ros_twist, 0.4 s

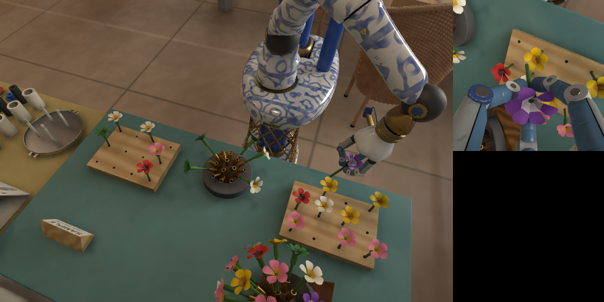R 393 280 225, 3 -26 -96, 20 95 -25, 8, tips 0 -10 145, 11 6 146, -11 6 146. Base. Camera 899 139 867, -55 -22 -81, -36 93 -1

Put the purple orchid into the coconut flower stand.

twist: {linear: {x: 0.006, y: -0.143, z: -0.037}, angular: {x: -0.65, y: 0.04, z: 0.22}}
gripper: {position: 0.000}
thumb: {thumb_x: 0.000, thumb_y: -0.001, thumb_z: 0.003}
index: {index_x: 0.000, index_y: 0.000, index_z: 0.000}
middle: {middle_x: -0.001, middle_y: 0.002, middle_z: 0.002}
cmd_vel: {linear: {x: 0.000, y: 0.000}, angular: {z: 0.000}}
